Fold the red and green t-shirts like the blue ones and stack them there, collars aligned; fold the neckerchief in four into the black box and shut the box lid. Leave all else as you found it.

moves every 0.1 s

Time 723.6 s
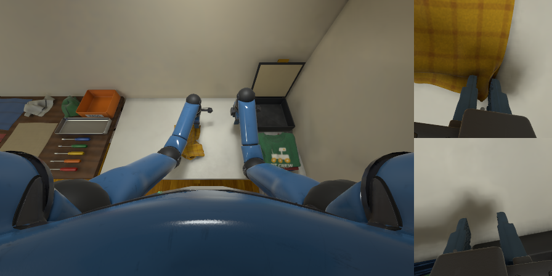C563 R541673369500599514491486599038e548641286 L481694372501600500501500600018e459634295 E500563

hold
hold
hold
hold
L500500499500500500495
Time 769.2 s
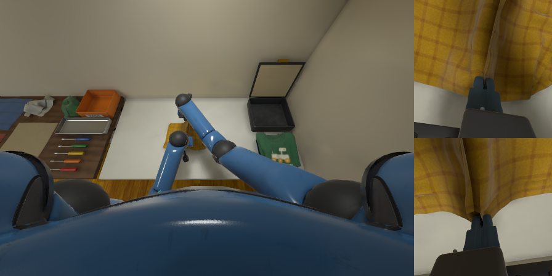C563 R469682377499597523400500499002e516625298 L469682335501593536600499500002e443650241 E500563

R500489500 L500489499
R500493500 L500493500
R500497500
hold
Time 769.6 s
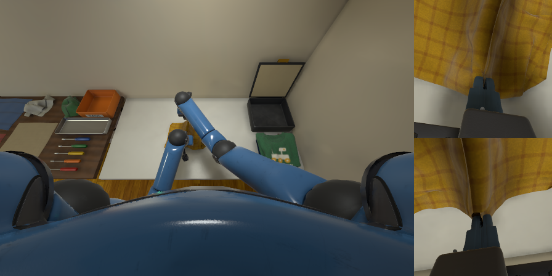C563 R469680377500597523400500500002e516624298 L469680335501593536600499500002e443650242 E500563

hold
R500499500 L500499499
R500495500 L500495499
R500490500501501500500 L500490500501500500500
R501483500502501500500 L500483501502501500500
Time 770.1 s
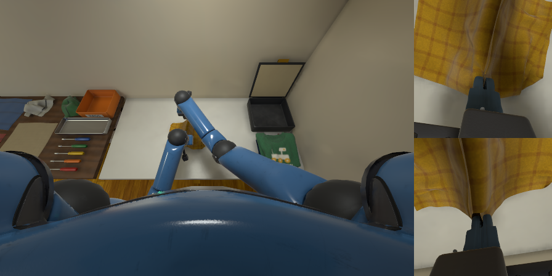C563 R469678377500597523400500500002e516625298 L469678335501593537600499500002e443650242 E500563

R501477501502501500500 L499477501502501500500
R501473501502501500500 L499473501503501500500
R501472501503501500500 L499472502504501501500
R501473501503502499500 L499473502503502501500
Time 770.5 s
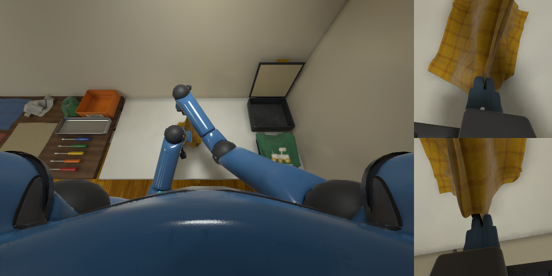C563 R470666377500596527400499501002e516625297 L469666336502591541600499498002e444650245 E500563

R501476501503502499500 L499476502503502500500
R502479501503503500500 L498479502503503500500
R504483501503504501500 L498483501503504500500
R506485501503506501500 L498484502504505501500
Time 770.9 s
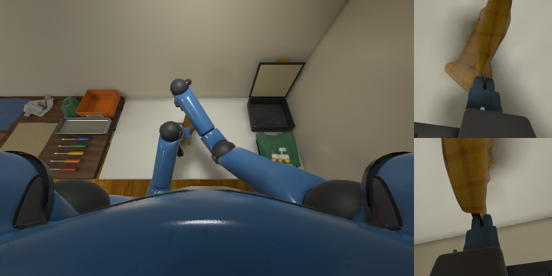C563 R471657377501595531400499506002e515625297 L468657337504589545600499493002e445650248 E500563

R508485501504507501500 L498485503504507501500
R510486501504509501500 L498486503503509501500
R511487501504510501500 L498487503503509501500
R512487501504510501500 L498487503504509502500
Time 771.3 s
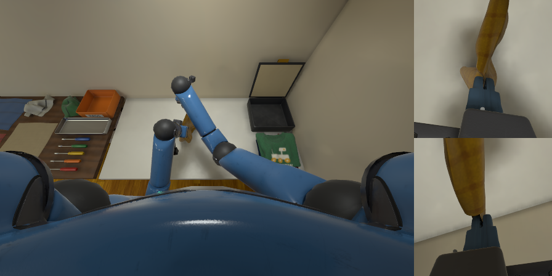C563 R474651378503593536402497517002e516626296 L467652338507587549598501482002e445650249 E500563

R513488501504509501500 L499487503504510502500
R514488501505509501500 L500488504504510502500
R516488501505510502500 L502488505504509502500
R518489501505511502500 L504488506504510502500
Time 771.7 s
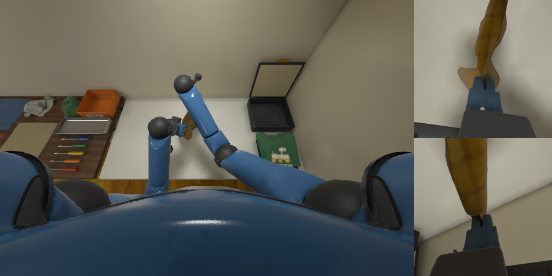C563 R481645378507590542406492533002e518628295 L467645340513584553594507467002e446650251 E500563

R520489501505511502500 L506489507504511503500
R522489501505511502500 L507489508504511503500
R523490500505511502500 L508489508504511503500
R524490500505512503500 L509490509504511504500
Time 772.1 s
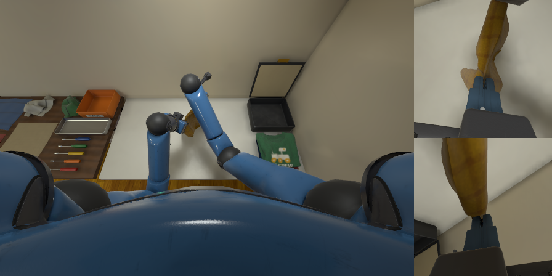C563 R490640379511587548413486547002e521631293 L470641343518581556587513452002e447650256 E500563

R525491500505512503500 L510490509503511504500
R525491501505512502500 L511490509503511504500
R524492501504511503500 L511492510504511504500
R524493501504511503500 L511493510504511504500
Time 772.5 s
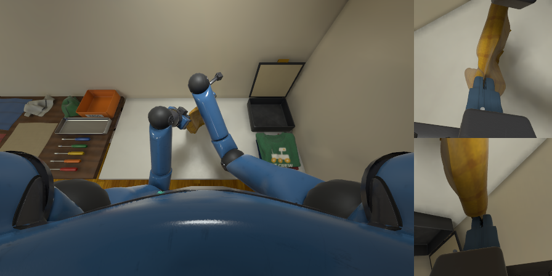C563 R501637379516584551423478560002e525633292 L475637348523579556576521439002e448649262 E500563

R524493500504511503500 L511492511503511504500
R524492500505512503500 L513492511503510504500
R525493500505512503500 L514492512503510505500
R525494500504511503500 L514493513503511505500
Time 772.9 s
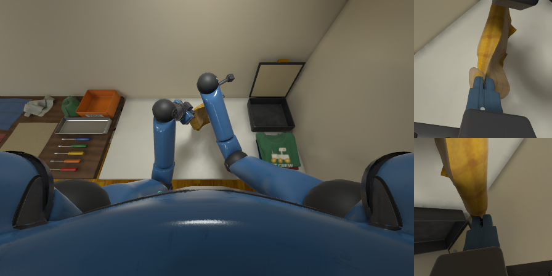C563 R512633379521582554436469571002e529635291 L480633353526578556564529429002e451647269 E500563

R526494500504511503500 L515494513503511505500
R525494501504511503500 L517494513504510505500
R526495501504511504500 L518494513504510505500
R526496500503511504500 L517495513503509505500
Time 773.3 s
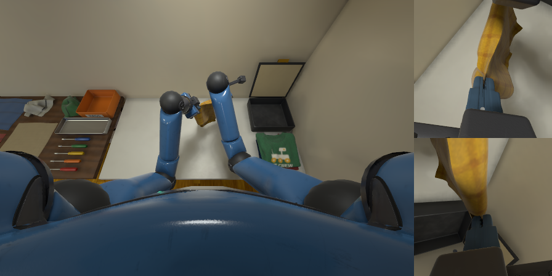C563 R523631379525580555451462578002e533636291 L488631359529578556549538421002e454645276 E500563

R526496500503510503500 L518495513502509505500
R526497500503510503500 L519496514502509505500
R526498501503510503500 L520497514502509504500
R526497501503510503500 L521498514502509504500
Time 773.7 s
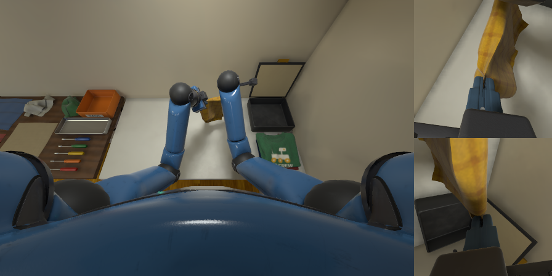C563 R535630380529579554466456583002e537637291 L496629365531578554535543417002e458641282 E500563

R526497501502509503500 L522498513502509505500
R526498501502508504500 L523497513503508505500
R526499501502508504500 L523497513502508504500
R526499500502508503500 L522498511502507504500
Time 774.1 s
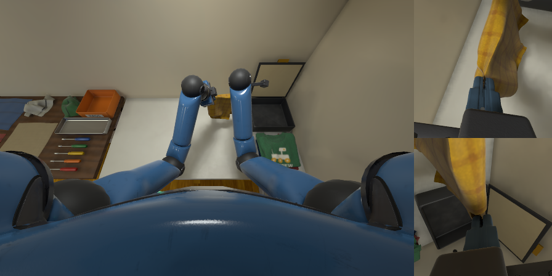C563 R546629380532579553479452585002e541637292 L506629372532579552520548414002e464637288 E500563

R525499500501508502500 L522499510502506503500
R524499500501507502500 L523499509501506503500
R524500499501506502500 L523499508501506502500
R525500499501506501500 L524499507501506502500
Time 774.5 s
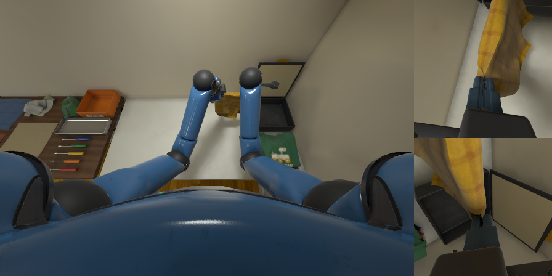C563 R557629380534579550490450586002e546637293 L516628376534580550510550414002e469634292 E500563

R526500499501506501500 L524499507501505502500
R524499499501505501500 L523499506501505502500
R521499499501504501500 L520499505501504502500
R515500499500504501500 L514499504501503501500
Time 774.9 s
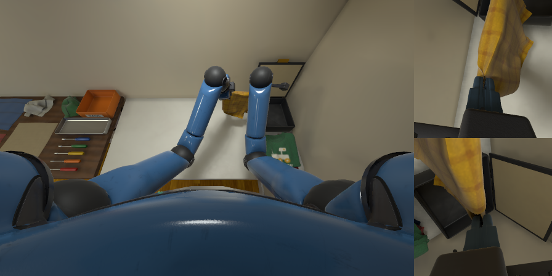C563 R568629380537579549498448586002e549637293 L526628379535580549502551414002e474630295 E500563

R509500499 L509499502
R504499500500501500500 L504499501500501500500
R501499500
hold
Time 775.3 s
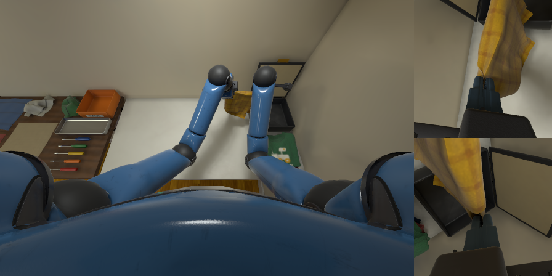C563 R570629380537579548500448586002e551637293 L529628380535580548500551414002e475629296 E500563

hold
hold
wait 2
B501497500
B503487500
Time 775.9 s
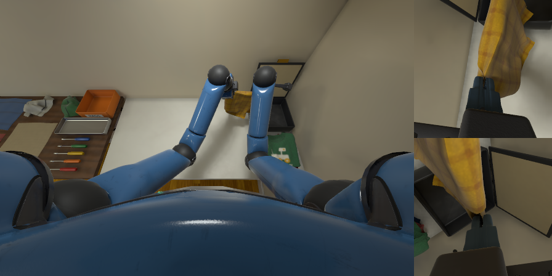C563 R571629380538579548500448586002e551637294 L529628380536580548501551414002e475629296 E500563

B505473500
L505501500500500501500 B508461500
B510451500
B511444500
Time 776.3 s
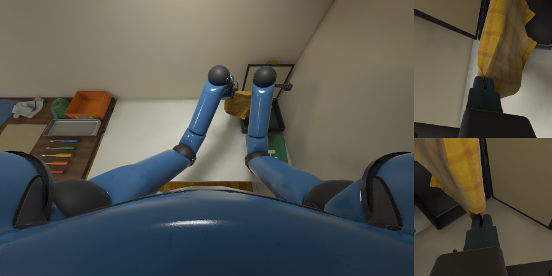C563 R570629380537579548500448586002e547637293 L529628380535580548500551414002e472629296 E500563

B511442500
L499499500 B511445500
B510450500
B509458500
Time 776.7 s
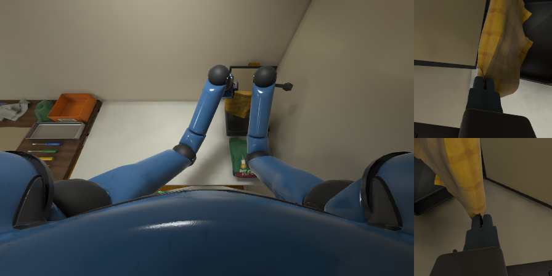C563 R570629380537580548500448586002e547637293 L529628380535580548500551414002e472629296 E500563

B506469500
B503483500
L496499499
hold
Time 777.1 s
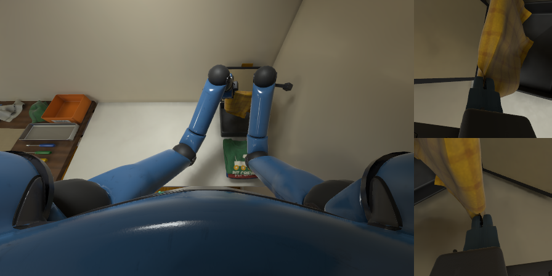C563 R570629380537580548500448586002e549637293 L529628380535580548500551414002e474629296 E500563

hold
hold
hold
hold
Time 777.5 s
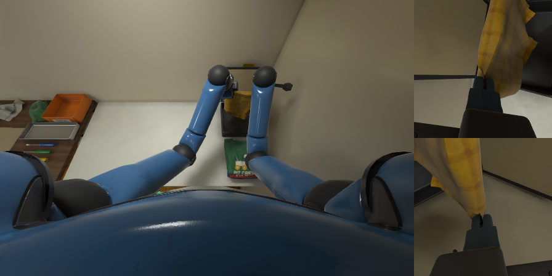C563 R570629380537579548500448586002e550637293 L529628380535580548500551414002e475629296 E500563

hold
hold
hold
hold
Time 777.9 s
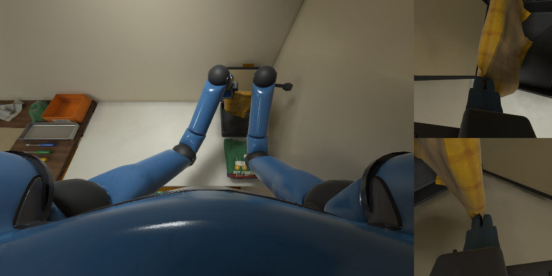C563 R570629380537579548500448586002e551637294 L529628380535580548500551414002e476629296 E500563

hold
hold
R502501498 L502501498
R502503495 L502503495
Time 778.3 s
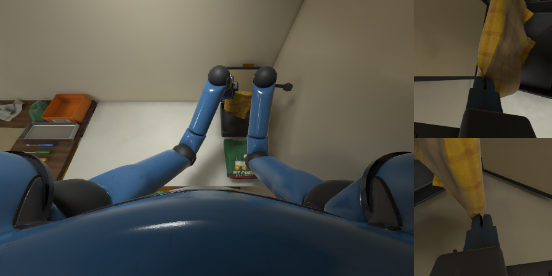C563 R571629379537579548500448586002e550637293 L529629379535580548500551414002e475629296 E500563

R502505491499501499500 L502505491499500500500
R503506488499501498500 L504507488
R504508487499501498500 L505509486499500500500
R505510486498501499500 L505511486499500500500
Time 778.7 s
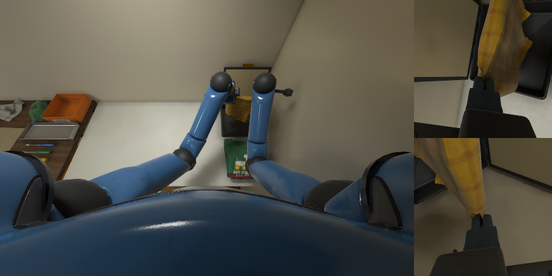C563 R572633374540579546500450587002e551640289 L531633374535581547501550413002e475631293 E500563

R504510486498501499500 L504511486498500500500
R503510486 L503511487
R501510488499500499500 L502511488498500500500
R501511489498500500500 L501511488
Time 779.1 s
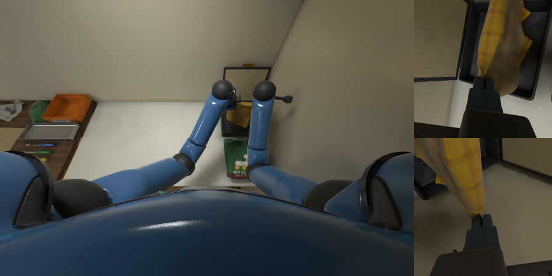C563 R573637369541580544500452588002e551643283 L533637369535582545501548412002e474634288 E500563

R501512489498500500500 L500512488498501500500
R501513489498500500500 L501512489498501500500
R500513489498500500500 L501512490498500500500
R500513490498500500500 L501513490
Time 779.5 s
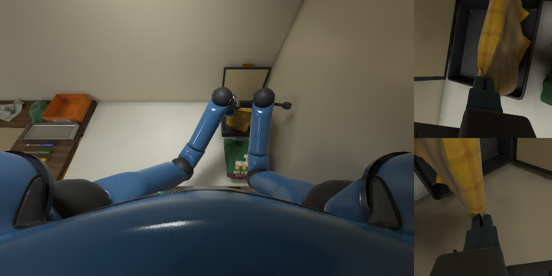C563 R574643364541581542500454589002e551645277 L533643364535583543501545411002e472637285 E500563

R500513491498500500500 L500513491498500500500
R501512492 L500513492
R500513493499500500500 L500513493498500500500
R500513494498500500500 L500513493
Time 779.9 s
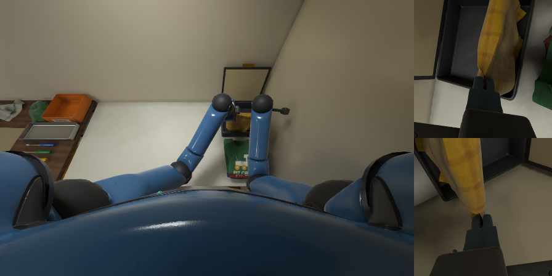C563 R574649361541582540499456590002e552646272 L533649360535584540501543410002e471639281 E500563

R500511495 L500511495
R500508496 L500508497499500500500
R500505498
L499501499
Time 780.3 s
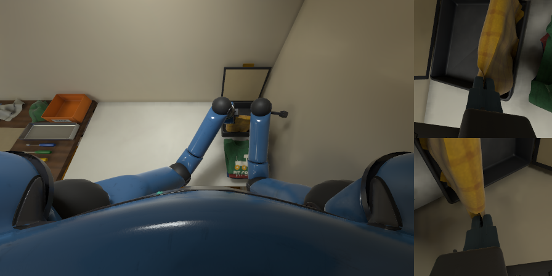C563 R574652359541583539499457590002e552647269 L533652359536585539501542409002e470640280 E500563

hold
L500500500
hold
hold
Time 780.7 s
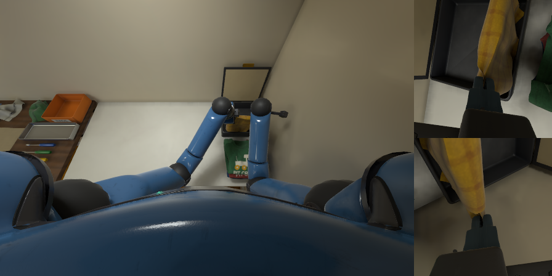C563 R574652359540583539499457590002e552647269 L533652359535585539501542409002e470640279 E500563

hold
R501499500 L501499500
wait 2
L500500499
hold
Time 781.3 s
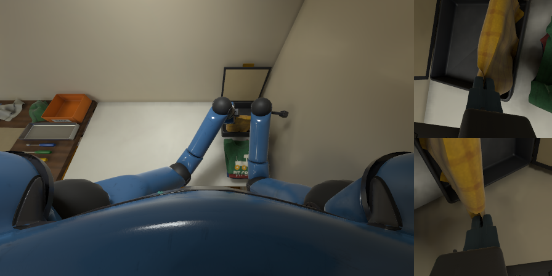C563 R574652359540583539499457590002e552647269 L533652359535585539501542409002e470640280 E500563

hold
hold
hold
hold
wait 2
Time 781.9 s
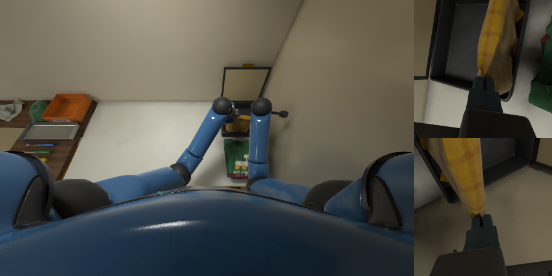C563 R574652359540583539499457590002e552647269 L533652359535585539501542409002e470640280 E500563

R500503504499500500500 L500503504
R500506508 L500506509
R500509513499501500500 L500509513499500500500
R500511516499500500500 L500510515
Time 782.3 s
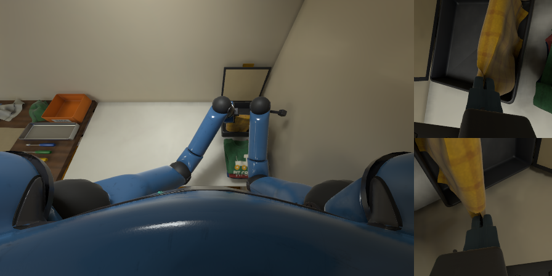C563 R574655363541583538500458591002e552647272 L534655363535585539501541409002e470639281 E500563

R500510515499500500500 L500510515499500500500
R500509513499500500500 L500509513
R500508512 L500509512499500501500
R500509512 L499509513
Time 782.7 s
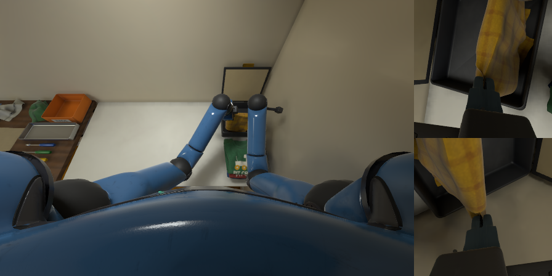C563 R574659369541584537500460592002e552645276 L534659369535586537500540408002e471637285 E500563

R500509513500500500500 L499509513499500501500
R500510513499500500500 L500510513
R500511513 L500511514500499501500
R500512514 L500512514
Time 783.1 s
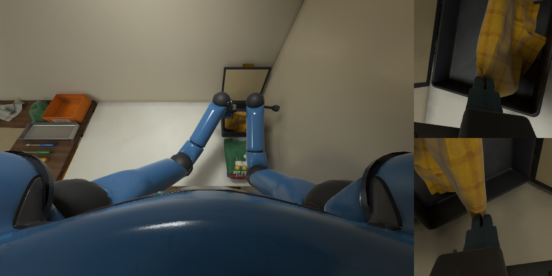C563 R574664375541584536500461592002e552644279 L534664375534587537500539408002e472635288 E500563

R500513515500500500500 L500512514500500501500
R500514515 L500514514
R500514515499500500500 L500515514499500500500
R500514514 L500514515
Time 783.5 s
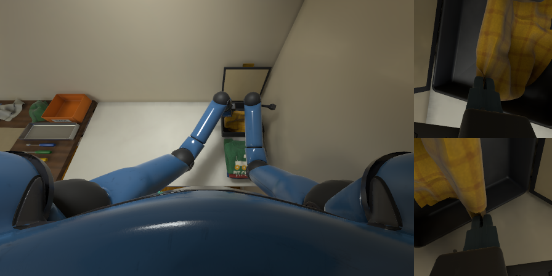C563 R574671382541584535500462593002e552642284 L534671381533587536500538407002e473632293 E500563

R500514514 L500514514
R500514513 L500513514500500501500
R500513513 L500513513
R500513513499500500500 L500513513499499501500
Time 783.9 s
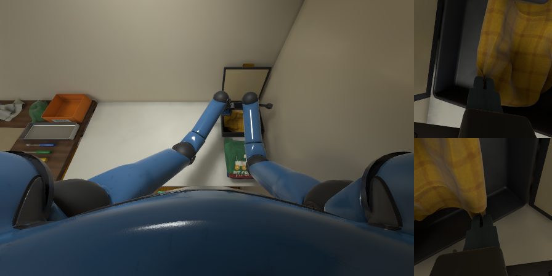C563 R574677388541584535500462593002e551640289 L534677388532588535500537407002e475628298 E500563

R500513513 L500514513
R500513513 L500513513
R500513512 L500512512500500501500
R500511511 L500511511
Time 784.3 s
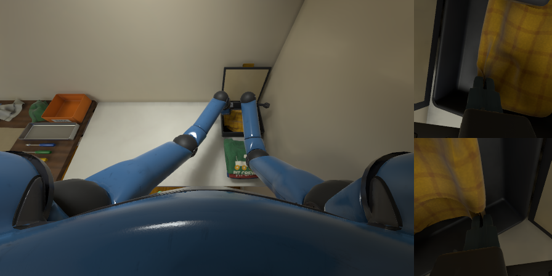C563 R574683394541585533500463593002e551637294 L534683393531589535500536407002e477622304 E500563

R500509509499500500500 L500510509
R500508508 L500508508
R499506507 L500505507499500500500
R499504505 L500504505
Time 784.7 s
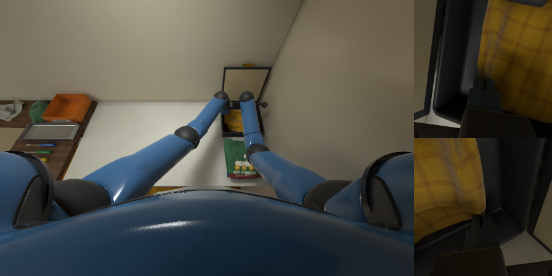C563 R574687398541585533500464593002e551634299 L534687397531589534500536407002e479615309 E500563

R500503503 L500503503
R500502502 L500502502
hold
hold
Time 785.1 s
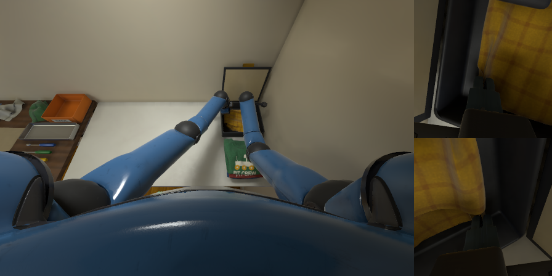C563 R574688399541585533500464593002e551633300 L534688399531589534500535407002e480611312 E500563

R500500500
hold
R500499500500500500510 L500500500500500500510
R500499500500500500506 L500500500500500500506
R500500501500500500510 L500499501500500500510
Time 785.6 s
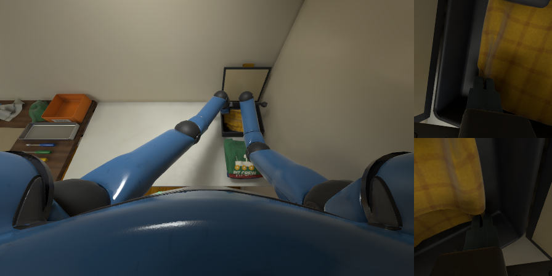C563 R574688399541585533500464593002e551633300 L534688399531589534500535406002e480611312 E500563

R500500502 L500499502
R500499502500500500516 L500498503501500500505
R500499502 L500499503
R500498503500500500517 L500499502500500500512
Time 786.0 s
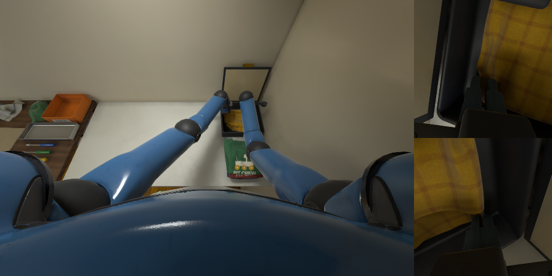C563 R574688400541585533499464593009e551632301 L534688400531589535500536407017e480610313 E500563

hold
R500498501 L500499501
R500498501 L500498501
R500497501 L500496501
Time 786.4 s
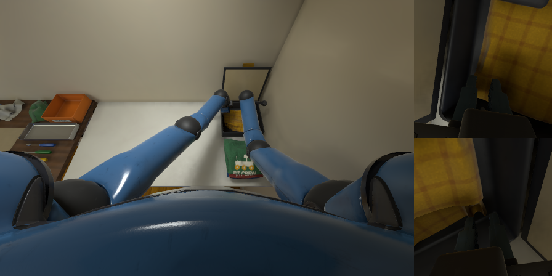C563 R574687401541585533499464593019e551631302 L534687400531589534500536407019e481608314 E500563

R500495500 L499495501
R500493500 L499492501
R500490500 L500490500
R500486500 L500488500
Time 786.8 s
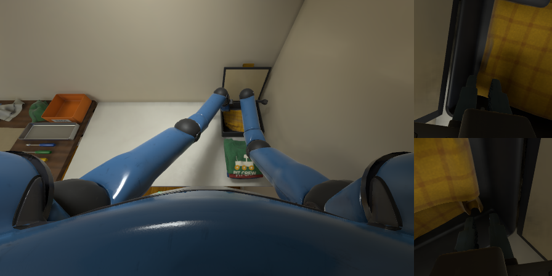C563 R574684401541585533500464593019e551631302 L534684401531589534500536407019e480610312 E500563

R500485500 L500486500
R500486500500500500503 L500485499500500500503
R499486499 L498484498
R499486497500500501500 L496484496
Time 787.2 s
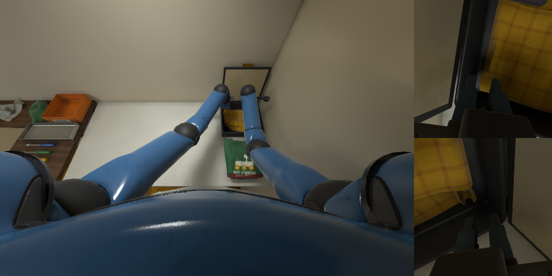C563 R574678401541585533500464593022e551631302 L533678400531589534500536407022e478614310 E500563

R499486496501500501500 L493482494500500501500
R499485494501500501500 L491482492501499501500
R498485492501499501500 L489482490501499501500
R497486491501499501503 L486483488501500502503
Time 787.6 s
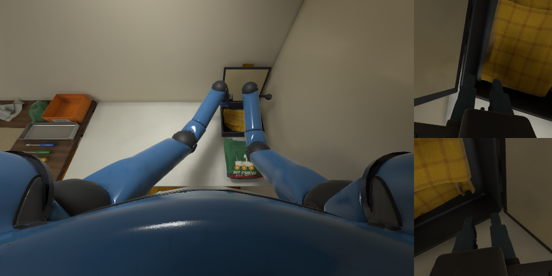C563 R573672398539585534499463593022e551633299 L530670397529589535501537407022e475621305 E500563

R497488491 L485485487
R497489491500500501500 L484488487500499501500
R497490489500500502500 L480491486500499502500
R497490487499499502500 L474493484499499502500
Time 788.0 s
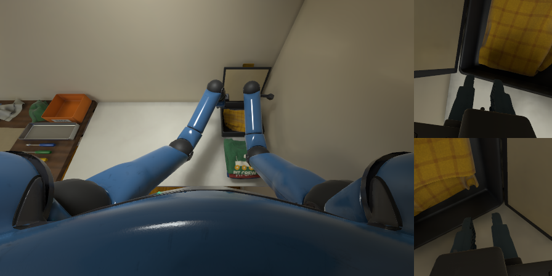C563 R572667394537586535500462593025e551635296 L522664391527589537501538407025e471628299 E500563

R497490485499499502500 L467494480499499503500
R496491483499499502503 L462495477499499503503
R495491482499499502500 L459496477498499503500
R495492482498500502504 L458496477498499503504
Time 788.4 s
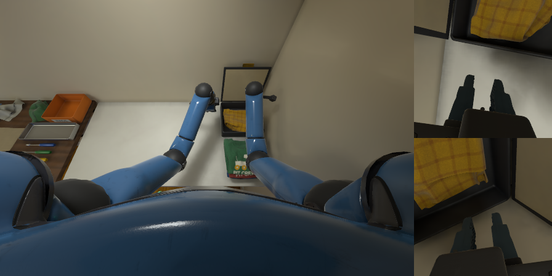C563 R570662387534588535499463593025e552638291 L506662381522591535501536407028e464636291 E500563

R496493485498500502500 L461496479
R497495487499499502500 L466498482498500502500
R498496490 L475499487498500502500
R499497493499500501500 L483499491499499502500
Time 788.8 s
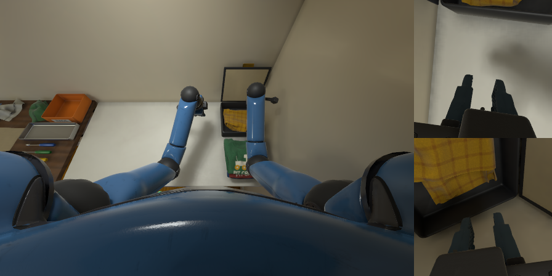C563 R569660381531589534499465594029e552640288 L491660373520592534500534406029e457641285 E500563

L491499496
R500500499 L498500499
hold
hold
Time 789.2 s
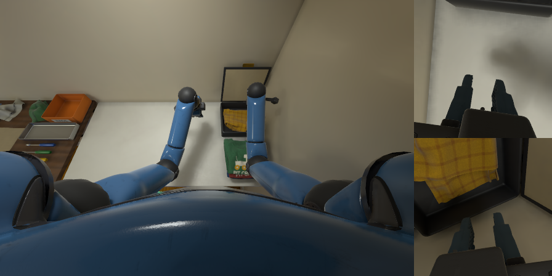C563 R569660380531589533500466594029e552640288 L489660372519592534501534406029e456641284 E500563

R499502497499500500495
R497505494498500500489
R495509490496500501500
R493512487494499502483
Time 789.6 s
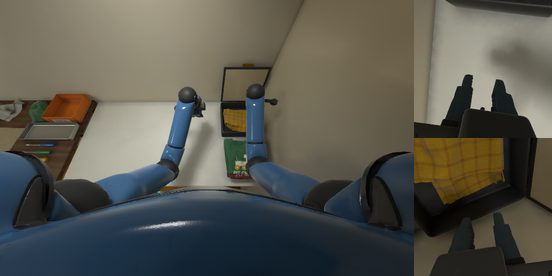C563 R567662378530591530500469595029e551641287 L489660372519592534501534406029e457641284 E500563

R491516485493499502500
R490519483492500502493
R490520482491500502500
R490520482492499502494
